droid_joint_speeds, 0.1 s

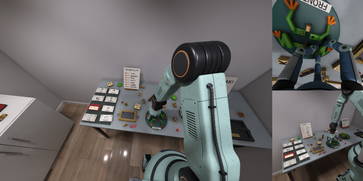R joints -17 40 128 -4 7 -58, 355 114 30, 2 2 -100, 20 98 2, 26, tips 0 -5 147, 25 14 146, -26 16 146. Torso joints 324. Base. Camera 42 218 768, 61 7 -79, 11 -99 0

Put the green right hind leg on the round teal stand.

[0.00, 0.04, -0.01, -0.02, -0.03, 0.02, 0.92, 0.000, 0.000, 0.000, 0.000, 0.000, 0.000, 0.000, 0.000, 0.000, 0.000, 0.000, 0.000, 0.00]
